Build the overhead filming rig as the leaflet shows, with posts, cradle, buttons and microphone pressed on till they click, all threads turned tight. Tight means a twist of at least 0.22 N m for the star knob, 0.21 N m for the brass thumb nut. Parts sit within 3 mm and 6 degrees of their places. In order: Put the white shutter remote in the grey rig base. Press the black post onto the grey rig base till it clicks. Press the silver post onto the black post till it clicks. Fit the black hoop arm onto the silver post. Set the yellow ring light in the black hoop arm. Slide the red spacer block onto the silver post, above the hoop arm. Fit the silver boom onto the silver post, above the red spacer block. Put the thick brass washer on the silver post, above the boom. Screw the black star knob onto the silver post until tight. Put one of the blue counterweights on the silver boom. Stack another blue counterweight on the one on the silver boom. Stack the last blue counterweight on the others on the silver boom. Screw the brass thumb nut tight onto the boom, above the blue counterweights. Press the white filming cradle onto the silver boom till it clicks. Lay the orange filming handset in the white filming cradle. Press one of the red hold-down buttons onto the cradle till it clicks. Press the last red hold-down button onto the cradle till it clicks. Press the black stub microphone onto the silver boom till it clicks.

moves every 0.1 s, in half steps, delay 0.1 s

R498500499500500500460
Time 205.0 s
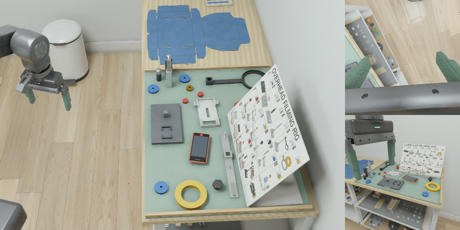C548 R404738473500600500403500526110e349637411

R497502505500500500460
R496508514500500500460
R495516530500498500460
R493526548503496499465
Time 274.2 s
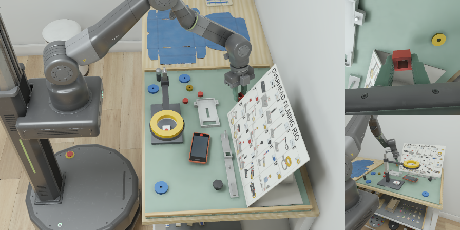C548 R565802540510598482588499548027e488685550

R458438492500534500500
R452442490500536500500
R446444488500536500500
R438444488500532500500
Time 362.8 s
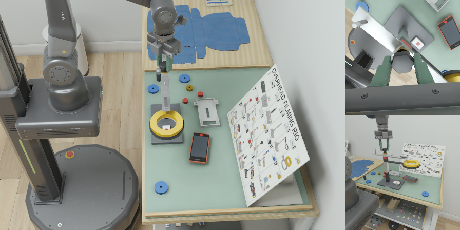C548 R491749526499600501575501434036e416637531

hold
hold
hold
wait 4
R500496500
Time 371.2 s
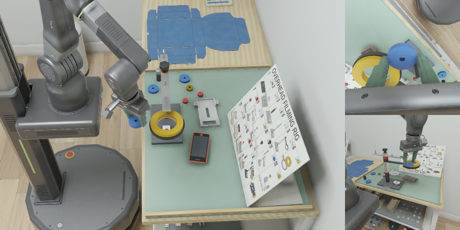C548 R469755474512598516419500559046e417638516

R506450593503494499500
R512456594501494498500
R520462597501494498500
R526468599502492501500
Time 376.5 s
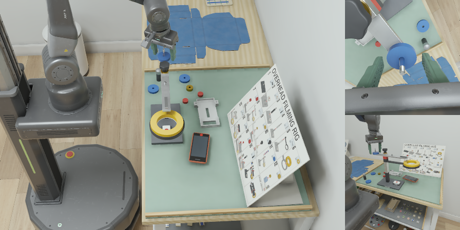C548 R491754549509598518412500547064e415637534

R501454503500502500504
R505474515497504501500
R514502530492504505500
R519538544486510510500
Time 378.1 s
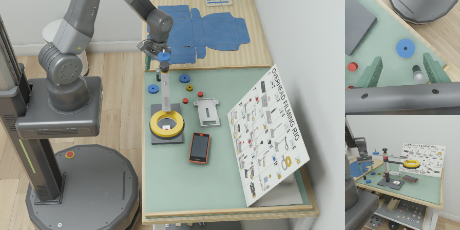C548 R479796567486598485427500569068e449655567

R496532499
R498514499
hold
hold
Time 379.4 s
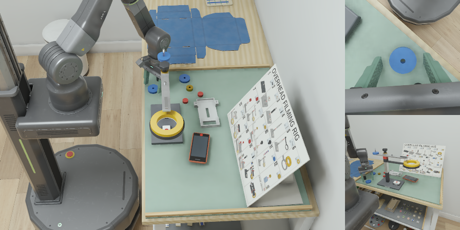C548 R477815567487598486427500569068e461668577

hold
hold
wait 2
R498498496
hold
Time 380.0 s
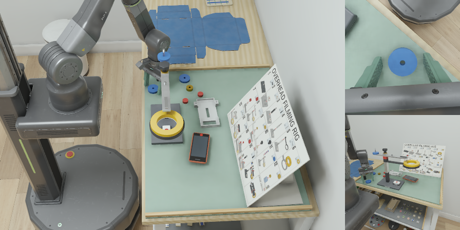C548 R477817567487598486427500568068e462670578

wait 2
R498498499500500500460
R498498499500500500460
R498498499500500500460
hold
R498500499500500500460
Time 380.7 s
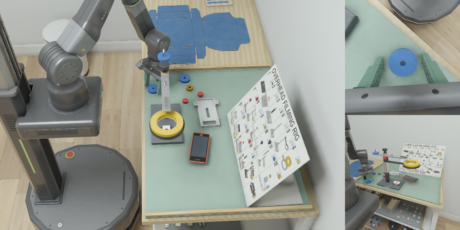C548 R477817567487598486427500568051e462670578

R498500499502500501490
R498500499502500501490
R498500499500500500490
hold
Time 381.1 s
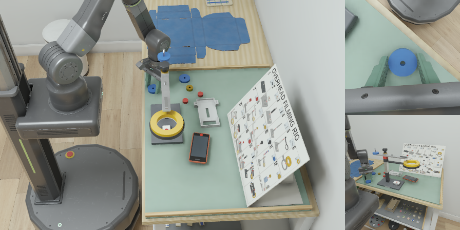C548 R477817567486598486427499569047e462670577

hold
hold
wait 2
R498486499
R503470499
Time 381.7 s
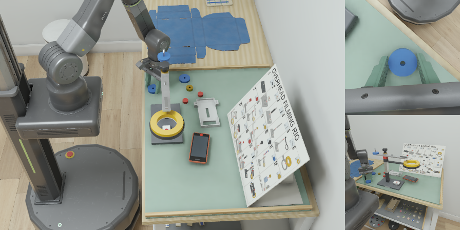C548 R477817567486598486427500568046e462670578

R516446501
R532428506
R550420511
R564418516
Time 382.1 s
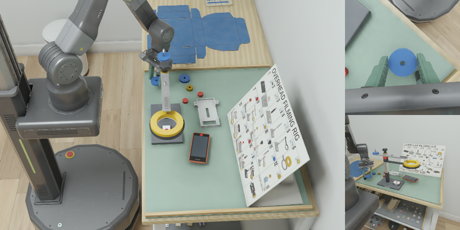C548 R482804568486598486427499568046e456662572

R570420517
R568420516
R564416511
R557412504
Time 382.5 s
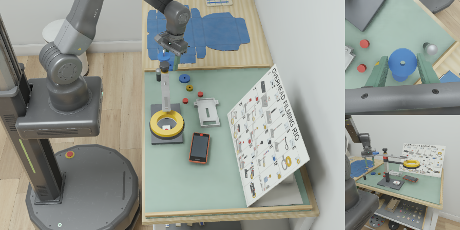C548 R498786572486598486427499568046e452656564

R547406495
R531400485
R510398473
R492402461
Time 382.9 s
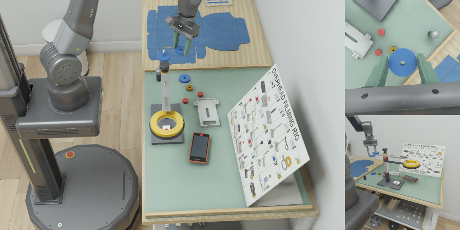C548 R507765570486598486427499568046e447651557

R477408451
R464416445
R452422442
R448428440
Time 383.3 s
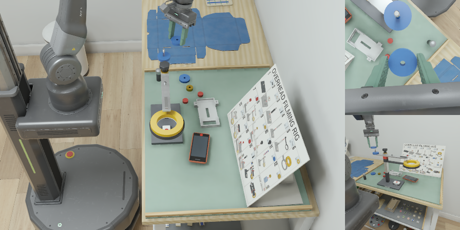C548 R501746559487598486427499568046e433643547

R450446438500500500500
R452472442
R467500462
R485518486
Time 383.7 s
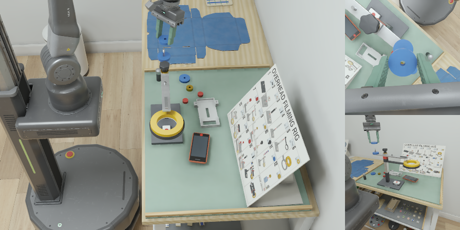C548 R490736547487598487427499568046e418638537

R497516498
hold
hold
hold
R502508501
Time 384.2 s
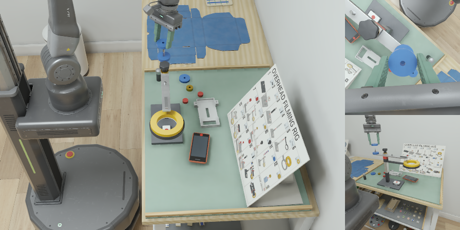C548 R489739546486598486427499568046e418638537

R501518503
R501524503
R499522502
R498518499
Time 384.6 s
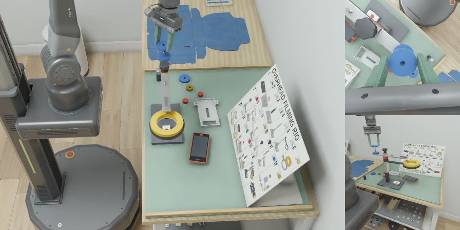C548 R490743546486598486427499568046e420638538

R498512499
R500506500
hold
hold
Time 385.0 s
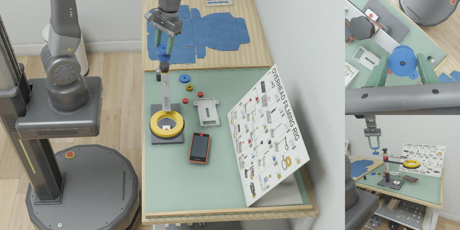C548 R490746547486598486427499568046e421639539

hold
R498504499
R498514499
R500522500
R500526500
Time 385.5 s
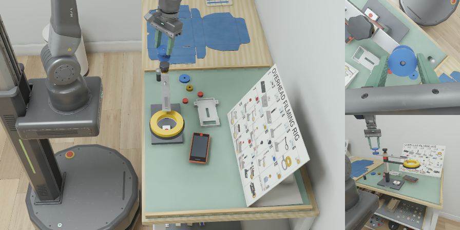C548 R490747547486598486427499568046e422639539

R498522499
R498512499
R500504500
hold
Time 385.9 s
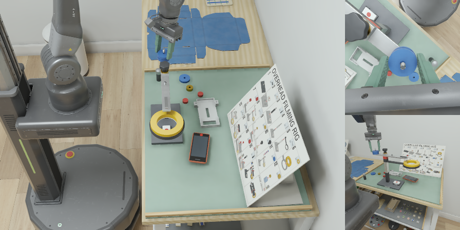C548 R490752547486598486427499568046e425640540

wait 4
R500500500
hold
hold
R500500500500500500517
hold
hold
hold
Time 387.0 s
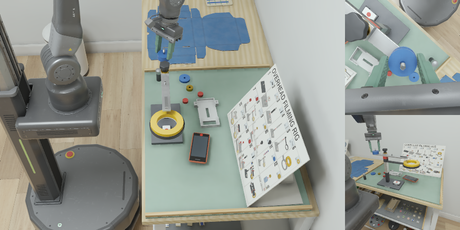C548 R490752547486598486427500568052e425640541

hold
hold
R498494499
R498482499
R498466499500500500505
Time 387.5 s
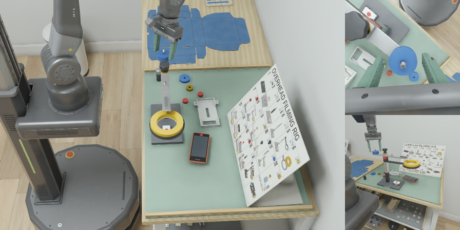C548 R490751547486598486427499568063e425640540

R498450499
R510464518501500498500
R529500550502500497500
R541536570502500497500
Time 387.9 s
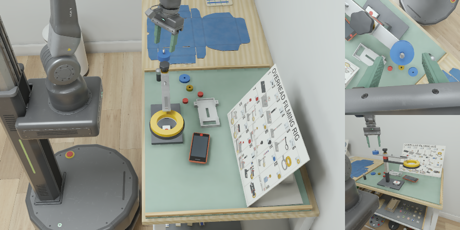C548 R492744550487598487427500568069e421639539

R541556572505500496500
R537566567506500494500
R534576558507500493500
R531582551507500493500
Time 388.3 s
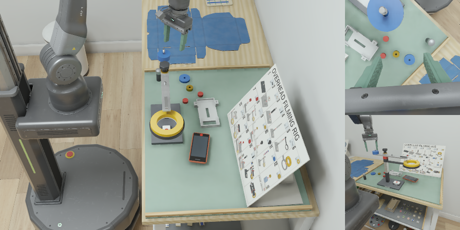C548 R501757565490599490427500568068e434643548

R527586546509500494500
R523588541509500494500
R521590538507500493500
R520590535507500493500
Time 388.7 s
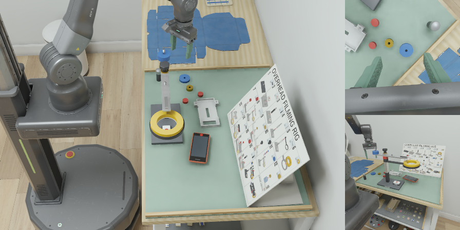C548 R507776575495600495427500568068e446651558

R519592534507500493500
R516590527507500493500
R511582519
R505566510504500498500
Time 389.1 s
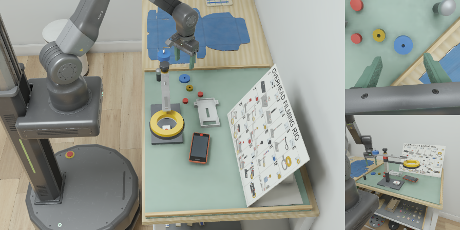C548 R511797582499600499427500568068e458662567

R501544506
R500522500501500498500
hold
hold
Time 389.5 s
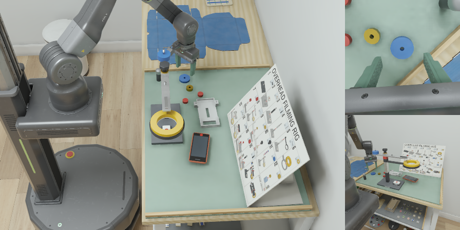C548 R512806584500600500427500568068e464668572

hold
hold
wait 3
R496510495
R496524495
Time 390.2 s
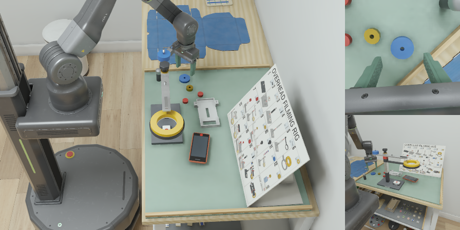C548 R512806584500600500427500568068e464668572

R496538495
R496546495
R497540498
R498526499
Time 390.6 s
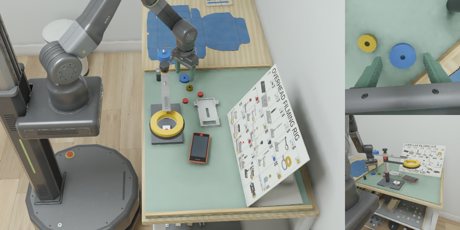C548 R512815583500600500427500568068e468673574

R498512499
hold
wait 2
R498498499500500500460
R498498499500500500460
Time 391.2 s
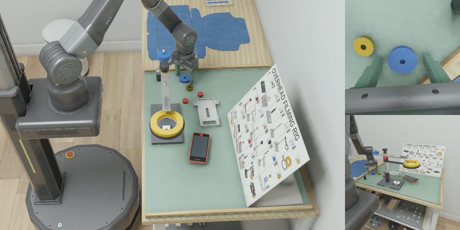C548 R512817583500600500427500568068e470676575

R498498499500500500460
R499498497500500500460
R499498497501500498460
R498498499501500498490
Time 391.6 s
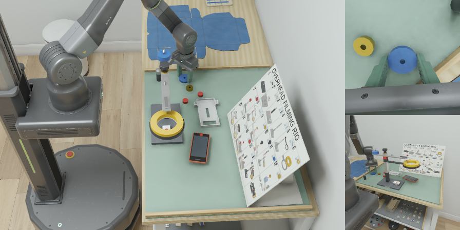C548 R512817583500600500427500568046e470676575

R498498499500500500490
R498498499500500500490
hold
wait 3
R498486499
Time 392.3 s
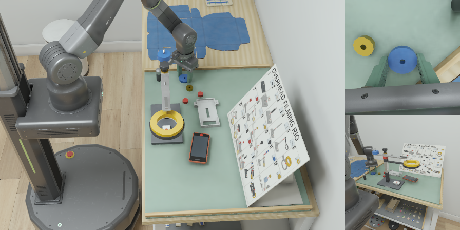C548 R512817583501600500427500568046e470676575

R499468497
R498440496
R496416495
R493400493
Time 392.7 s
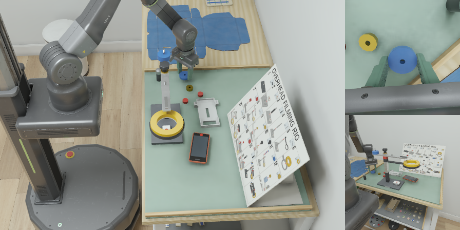C548 R512810583501600500427500568046e466671573

R493394488
R490392482
R486394477
R481396471
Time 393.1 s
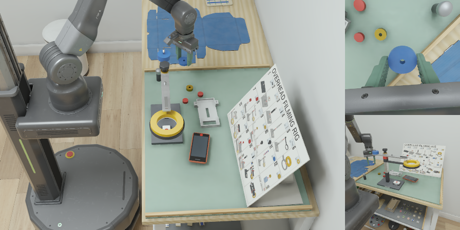C548 R510788581501600501427500568046e454657564

R480398465
R476402460
R474404456
R471406453
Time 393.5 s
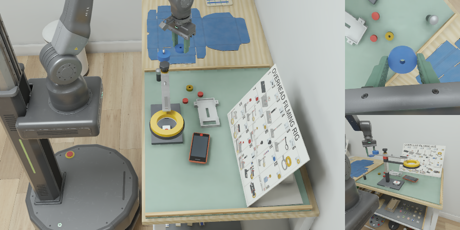C548 R506765573501600501427500568046e439646552

R467410448
R466418439
R460426433
R458444429
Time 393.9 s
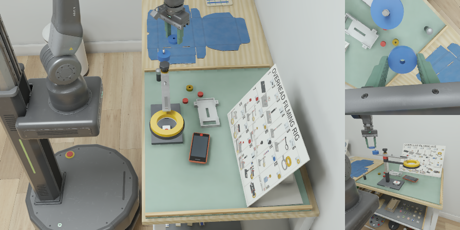C548 R499746562501600501427500568046e422639541

R459464430
R472492451
R485510476
R494512491
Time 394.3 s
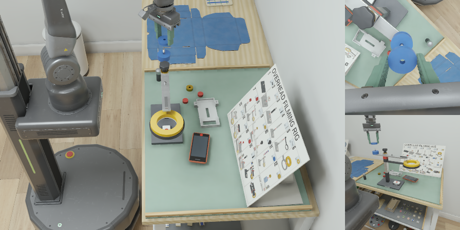C548 R491738548501600501427500568046e410637533

hold
hold
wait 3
R502500501
hold
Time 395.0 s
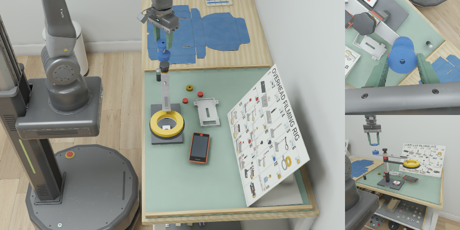C548 R490740547501600500427500568046e410637533

hold
hold
R497508501
R497518501
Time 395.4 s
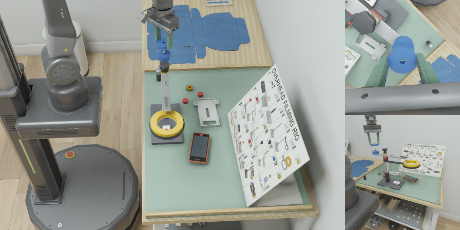C548 R491740547501600500427500568046e410637533

R499524502
R499522502
R498518499
R498512499
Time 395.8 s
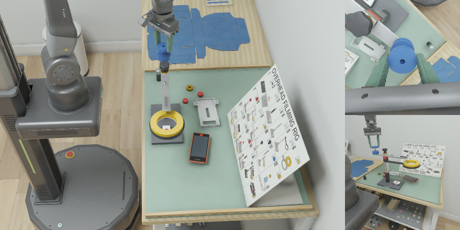C548 R490745548500600500427500568046e413637534

R498506499
hold
hold
R500508500
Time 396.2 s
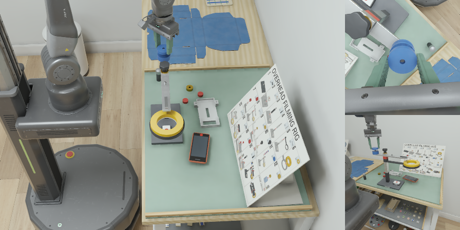C548 R490746547501600500427500568046e414637535

R498516499
R497518501
R497514501
R500508500
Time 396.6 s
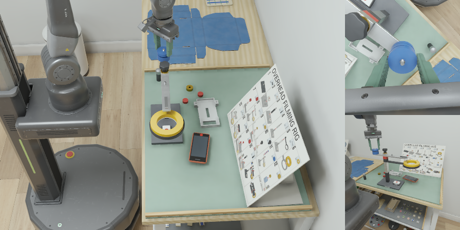C548 R490749548501600500427500568046e415637535

hold
hold
R498502499502500501518
hold
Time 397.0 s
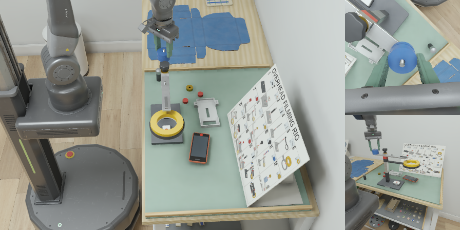C548 R490750548501600501427500568046e416638536

hold
hold
hold
hold
